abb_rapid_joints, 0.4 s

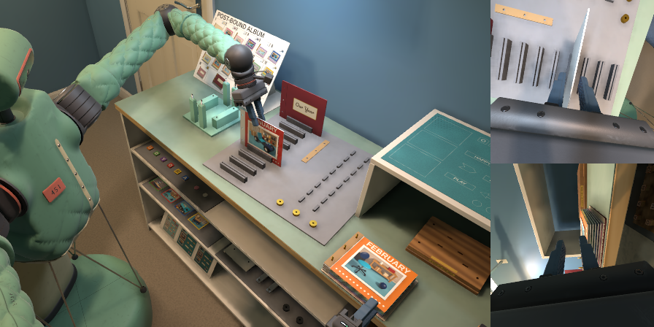R joints 102 42 -124 81 -119 -31 119, 1020 -179 879, 58 81 0, 12 -9 -99, 25. L joints 130 75 -116 125 -83 71 18, 652 368 969, 36 -22 -91, -51 -86 0, 23. Torso joints 461. Base. Camera 822 -704 1758, -14 73 -67, 98 20 1
T_ROB_R: MoveAbsJ [102.1,41.6,-123.9,81.3,-118.8,-31.1,119.1], vmax, fine, tool0;
T_ROB_R: g_MoveTo 24.8;
T_ROB_L: MoveAbsJ [130.4,75.4,-116.0,125.1,-82.7,71.2,18.3], vmax, fine, tool0;
T_ROB_L: g_MoveTo 22.6;
Set_torso [461.0];
Set_base [0.0,0.0,0.0];

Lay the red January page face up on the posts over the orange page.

T_ROB_L: MoveAbsJ [131.3,75.2,-116.7,125.0,-82.3,71.2,18.3], vmax, fine, tool0;
T_ROB_L: g_MoveTo 0.0;
